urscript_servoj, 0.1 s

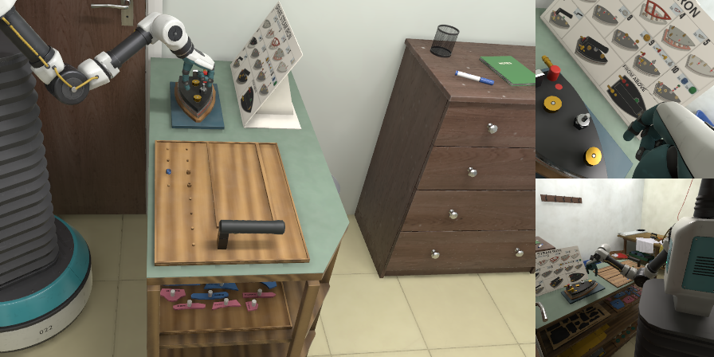R joints 25 13 94 4 -82 13, 555 -330 125, 0 0 -100, 97 -23 0, 36, tips 15 12 124, 15 83 125, 6 43 74, -10 40 66, -21 39 60. Torso joints 405. Base. Camera -380 -1543 979, 58 54 -61, 74 -66 13
servoj([0.4278, 0.2236, 1.6483, 0.0769, -1.4321, 0.2217])
rq_move(158)
set_thumb([0.015, 0.012, 0.124])
set_index([0.015, 0.083, 0.125])
set_middle([0.006, 0.043, 0.074])
set_ring([-0.010, 0.040, 0.066])
set_little([-0.021, 0.039, 0.060])
set_torso([0.405])
set_base([0.000, 0.000, 0.0000])

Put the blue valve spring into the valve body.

servoj([0.3113, 0.4531, 1.7716, 0.4464, -1.4047, 0.0607])
rq_move(197)
set_thumb([0.015, 0.022, 0.124])
set_index([0.015, 0.071, 0.125])
set_little([-0.021, 0.039, 0.059])
set_base([0.000, 0.000, 0.0003])
